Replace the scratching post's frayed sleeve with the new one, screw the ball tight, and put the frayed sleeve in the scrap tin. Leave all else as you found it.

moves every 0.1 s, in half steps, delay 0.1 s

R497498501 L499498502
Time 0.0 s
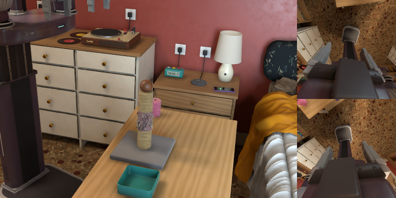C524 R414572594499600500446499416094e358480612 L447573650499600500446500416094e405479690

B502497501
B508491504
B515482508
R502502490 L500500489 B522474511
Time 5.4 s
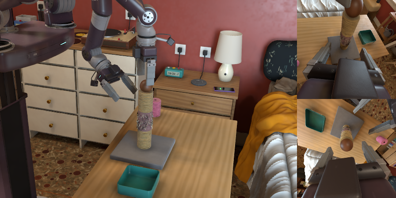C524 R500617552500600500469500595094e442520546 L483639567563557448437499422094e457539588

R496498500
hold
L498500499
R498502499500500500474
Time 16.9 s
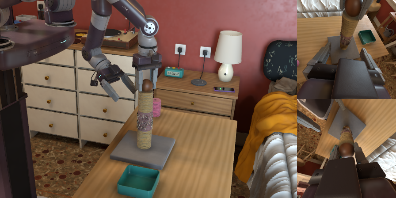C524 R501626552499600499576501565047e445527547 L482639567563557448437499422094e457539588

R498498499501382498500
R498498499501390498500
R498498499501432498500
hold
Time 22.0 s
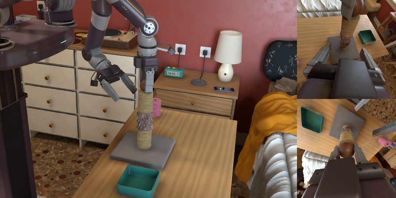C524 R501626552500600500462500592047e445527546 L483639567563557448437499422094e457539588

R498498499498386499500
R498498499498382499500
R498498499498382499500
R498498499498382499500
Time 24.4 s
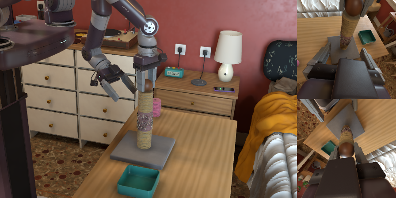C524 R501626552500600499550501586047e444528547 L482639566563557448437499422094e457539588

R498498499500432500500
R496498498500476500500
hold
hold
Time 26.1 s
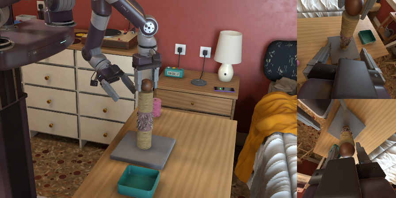C524 R501626552500600500595500530058e444528547 L482639567563557448437499422094e457539588

R498498499502618501500
R498498499502618501500
R498498499500618500500
R496498500500618500500
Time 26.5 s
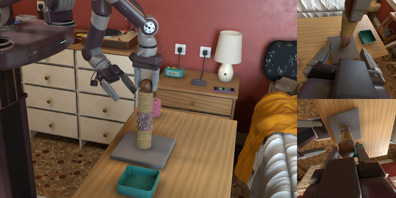C524 R501626552500600500583500444058e444528547 L482639567563557448437499422094e457539588

R496498500501618498500
R498498499503618499500
R498498499502618501500
R498498499502618501500
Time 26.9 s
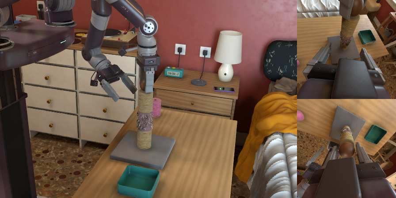C524 R501626552500600500507500400058e444528546 L482639567563557448437499422094e457539588

R497498501500618500500
R497498501500618500500
R497498501503618499500
R496498498503618499500
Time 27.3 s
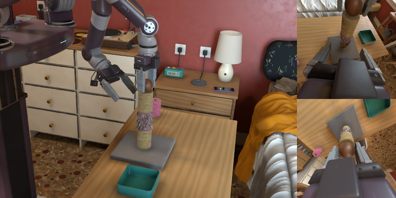C524 R501626552500600500426500433058e444528547 L482639567563557448437499422094e457539588

R496498498502618501500
R498498499500618500500
R497498501500618500500
R497498501501616498500
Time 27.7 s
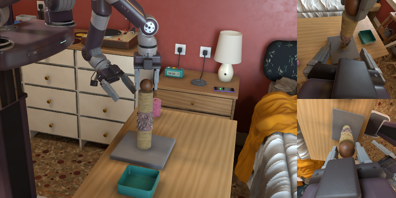C524 R501626552500600500401500516058e444528547 L482639567563557448437499422094e457539588

R497498501501618498500
R496498500502618501500
R496498498502616501500
R498500499500590500500
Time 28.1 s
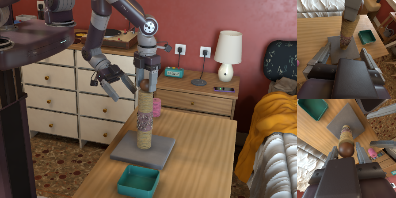C524 R501625552500600500451500587058e444528546 L482639567563557448437499422094e457539588

R498500499500544500500
hold
hold
hold
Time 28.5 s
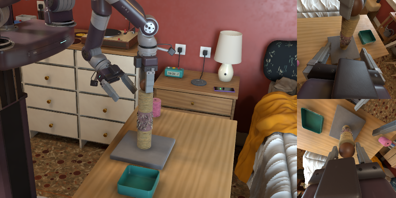C524 R501626552500600500469500595058e444528546 L482639567563557448437499422094e457539588

R497498501499498497460
R497498501501500498460
R497498501500500500460
R498498499500500500490
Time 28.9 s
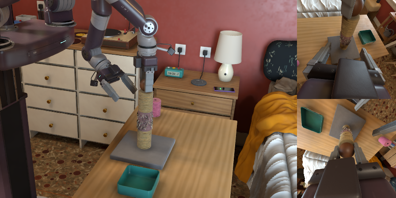C524 R501626552500600500469500595046e444528547 L482639567563557448437499422094e457539588

R498496499500472500490
R497496501500426500490
R497496501500392500500
R497496501498384499500
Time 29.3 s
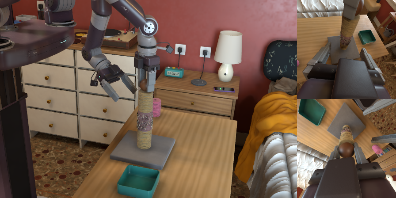C524 R501626552500600500428500569046e444528546 L483639566563557448437499422094e457539588

R497496501498382499500
R497496501498382499500
R497496501498382499500
R497496501498382499500
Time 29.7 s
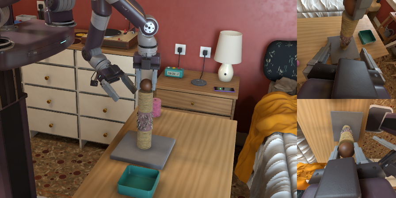C524 R501626552500600500401500487046e444528547 L483639566563557448437499422094e457539588

R497496501500382500500
R497496501500382500500
R497496501498382499500
R497496501498382499500
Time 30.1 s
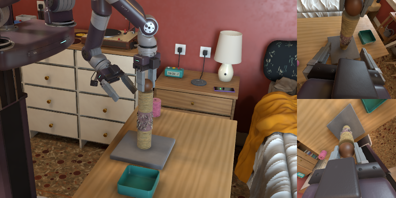C524 R501626552500600500449500414046e444528547 L482639566563557448437499422094e457539588

R497496501498382499500
R497496501498382499500
R497496501498382499500
R497496501498382499500
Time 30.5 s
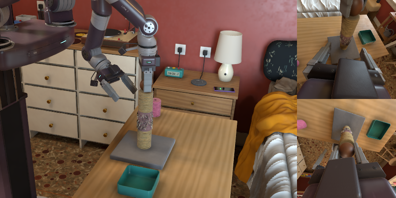C524 R501626552500600501535501406046e444528546 L483639566563557448437499422094e457539588

R497496501496382498500
R498496499496382498500
R498496499496382498500
R498496499497382497500
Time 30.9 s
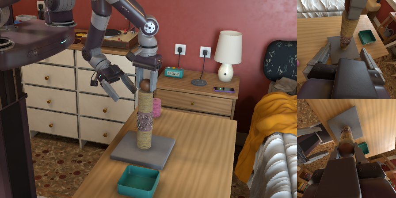C524 R501625552499600500595501469046e444528546 L483639567563557448437499422094e457539588

R498496499499382497500
R497496501499382497500
R497496501499382497500
R497496501501382498500
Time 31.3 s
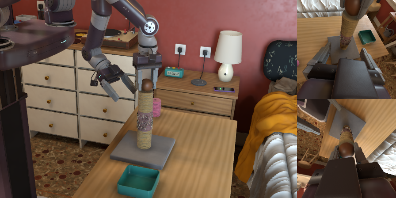C524 R501625552499600499583501555046e444528547 L483639566563557448437499422094e457539588

R497496501501382498500
R497496501501382498500
R497496501501408498500
R497496501500456500500
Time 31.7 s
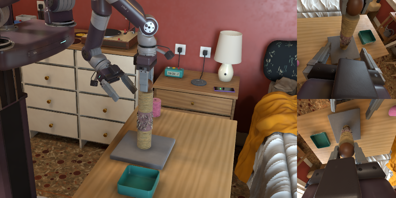C524 R501625552500600499516501599046e444528547 L482639566563557448437499422094e457539588

hold
hold
R497498501500500500512
hold
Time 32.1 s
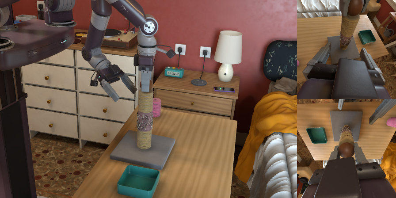C524 R501625552500600499511501599058e444528547 L482639566563557448437499422094e457539588

hold
R498498499
R498498499500508500500
R496498498501550498500
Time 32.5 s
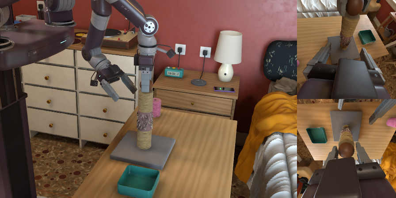C524 R501625552500600499514501599058e444528547 L482639567563557448437499422094e457539588

R496498498503594499500
R496498498502614501500
R497498501500618500500
R497498501500616500500
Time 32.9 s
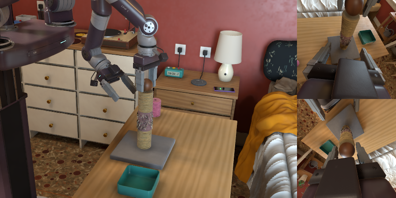C524 R501625552500600500580500560058e444528547 L482639567563557448437499422094e457539588

R497498501502616501500
R498498499502618501500
R498498499500618500500
R498498499500616500500
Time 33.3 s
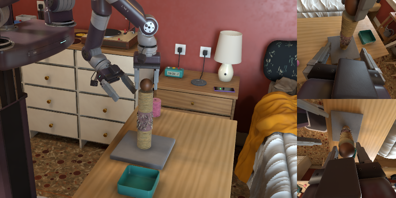C524 R501625552500600500597500475058e444528547 L482639567563557448437499422094e457539588

R497498501502608501500
R496498500500568500500
R498498499500522500500
R498498499
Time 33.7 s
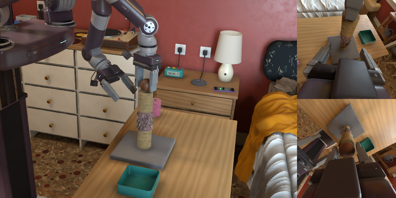C524 R501625552500600500571500430058e444528547 L482639567563557448437499422094e457539588

R498498499501500498500
hold
hold
R496498500500500500460
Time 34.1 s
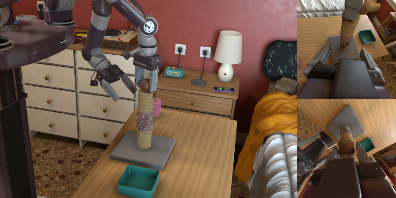C524 R501625552500600500571500430058e444528546 L482639567563557448437499422094e457539588

R496498500500500500460
R497498501500498500460
R497498501500498500490
R497498501500492500490
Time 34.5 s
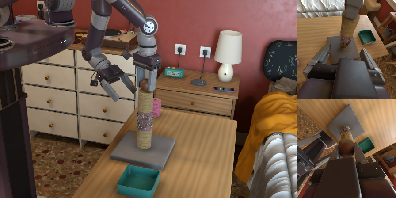C524 R501625552500600500572500430046e444528547 L482639566563557448437499422094e457539588

R497498501500452500490
R497498501498406499500
R497498501498386499500
R497498501498384499500
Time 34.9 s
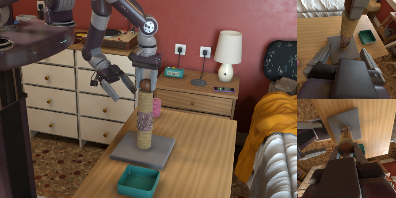C524 R501625552500600500598500482046e444528546 L482639566563557448437499422094e457539588

R497498501498384499500
R497498501498382499500
R497496501498382499500
R497494501498382499500
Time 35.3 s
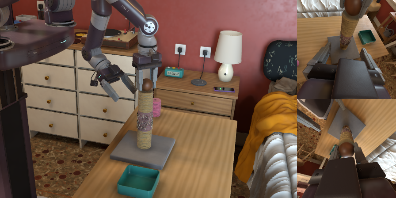C524 R501625552500600500576500565046e444528546 L482639566563557448437499422094e457539588

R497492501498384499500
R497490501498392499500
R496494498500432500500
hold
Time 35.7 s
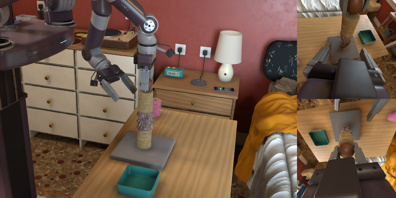C524 R501624552500600499513501599046e444527547 L482639567563557448437499422094e457539588

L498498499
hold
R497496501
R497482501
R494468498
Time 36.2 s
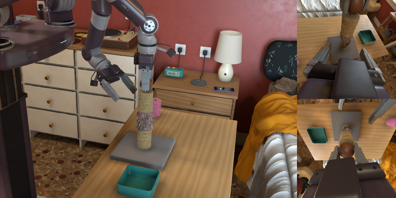C524 R501624552500600500512500599046e443526546 L482639566563557448437499422094e456539588

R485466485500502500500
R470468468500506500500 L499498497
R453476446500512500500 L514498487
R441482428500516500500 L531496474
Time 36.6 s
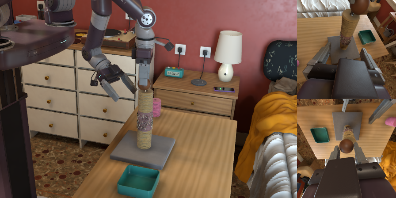C524 R497617547501600500515500599039e438518542 L483639566563557448437499422094e457539588

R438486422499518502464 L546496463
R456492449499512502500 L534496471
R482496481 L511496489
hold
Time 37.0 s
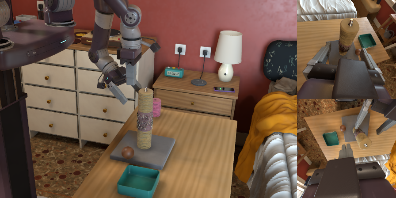C524 R486615534501600500525499597000e433512537 L491639560564557448437500422094e458537587

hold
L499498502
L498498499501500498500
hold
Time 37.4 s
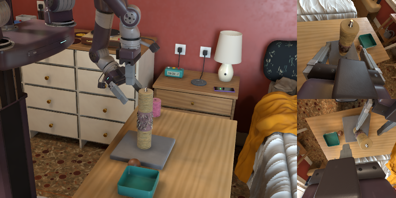C524 R487615535500600500525500597000e433512537 L491638560564557448437500422094e458537587

hold
R498500499500506500540
R500514496502536496540
R500530489502568494540
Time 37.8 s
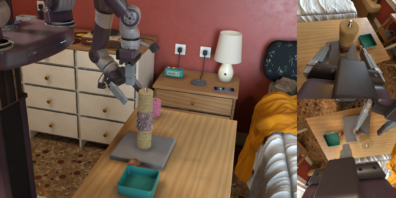C524 R487615534501600500530500595025e434512536 L491638560564557448437500422094e458537587

R501540483505588493525
R503544482508598492500
R503546482509602493500
R503544482511602494500
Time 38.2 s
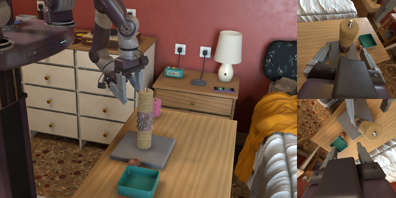C524 R488625531506600502583494555064e436517533 L491638560564557448437500422094e458537587

R501544483512602497500
R501544483516602498500
R503546484518602499500
R503546484520602500500
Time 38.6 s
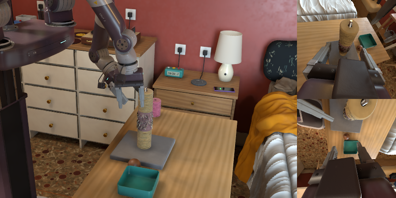C524 R488635527511599506597491479064e439524529 L491638560564557448437500422094e458537587

R501544483521600502500
R500544485522600505500
R502544486525600508500
R500544485526598511500
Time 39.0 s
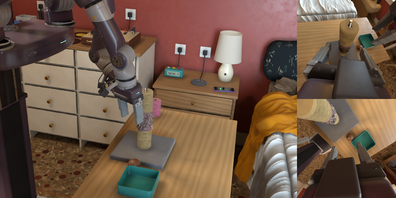C524 R489645524514598512555502416064e442533524 L491638560564557448437500422094e458537587

R501544483525598513500
R501544483526598515500
R502544486527598518500
R502542486526596522500
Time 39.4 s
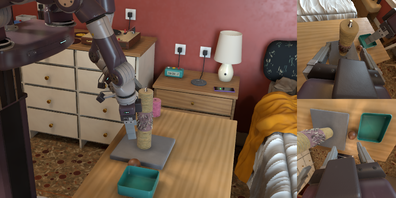C524 R490656520514597520482522404064e444543518 L491638560564557448437500422094e458537587

R499542487526596526500
R498544484525596528500
R500544485524594530500
R500542485523592533500
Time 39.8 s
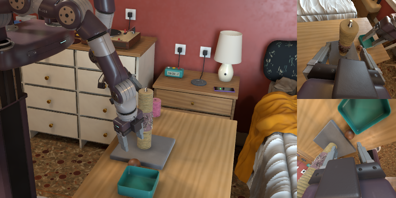C524 R490666516512595528419526448064e446555512 L491638560564557448437500422094e458537587

R499540487520586535500
R498534488515572530500
R498518495507544518500
R498504499
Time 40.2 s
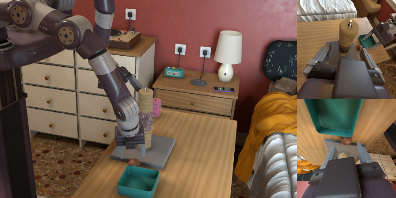C524 R490674514507593535400506505064e445566509 L491638560564557448437500422094e458537587

R499498502500502500500
hold
hold
hold
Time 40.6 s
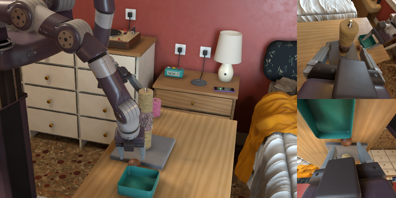C524 R490674514507593535400505508064e445566509 L491638560564557448437500422094e458537587

hold
R499512508
R500528515
R504538521
R504542526
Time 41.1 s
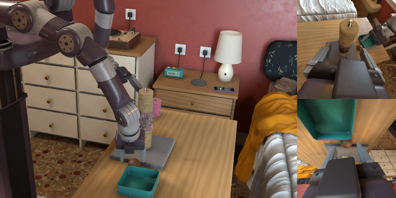C524 R491680516507593535400504508064e445572511 L491638560564557448437500422094e458537587

R501542522
R502536516
R501532513
R501526513
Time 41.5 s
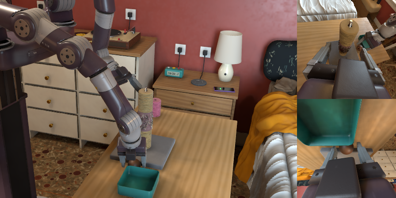C524 R492688520507593535400504508064e444582514 L491638560564557448437500422094e458537587

R499516508
hold
hold
hold
R499496502501500498460
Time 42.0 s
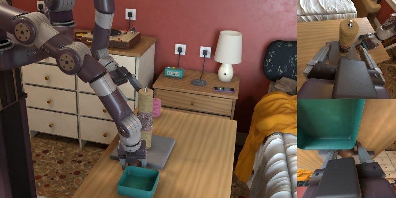C524 R492691521507593535400505508064e443585515 L491638560564557448437500422094e458537587

R499496502500500500460
R497498501500500500460
R497498501500500500490
R497498501500500500490
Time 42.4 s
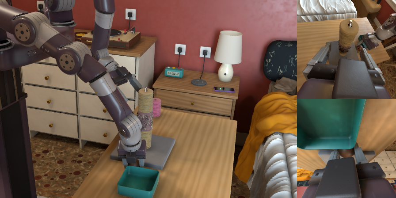C524 R492691521507593536400505508047e443585515 L491638560564557448437500422094e458537587

R497498501500500500490
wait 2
R499494502
R499476502
R499456502499500497500
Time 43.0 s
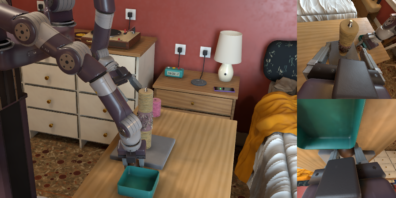C524 R492689521508593536400505508047e444583515 L491638560564557448437500422094e458537587

R498440499495498496500
R499432497492496492500
R501432492482490486500
R501434483472486479500
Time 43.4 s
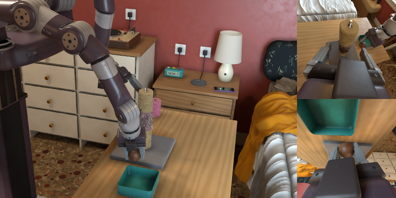C524 R493676520514595529401513504047e447563515 L491638560564557448437500422094e458537587

R499432478463482484500
R497428477461478494500
R496422479464474504500
R496420479468474508500
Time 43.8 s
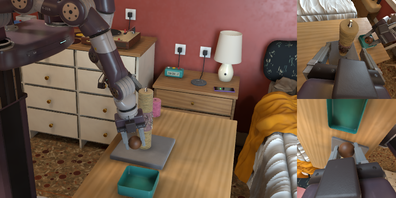C524 R492660515517598506403518484047e447544520 L491638560564557448437500422094e458537587

R500432478474474495500
R505448483478474480500
R505460487482474471500
R507462488482476466500
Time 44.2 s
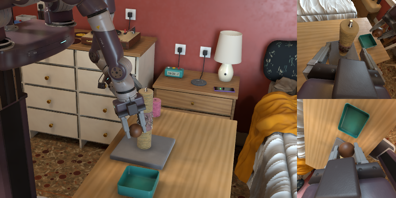C524 R493648511529595493411525462047e444532522 L491638560564557448437500422094e458537587

R506464485482478466500
R506464485479480467500
R505464487477482467500
R505464489477482467500
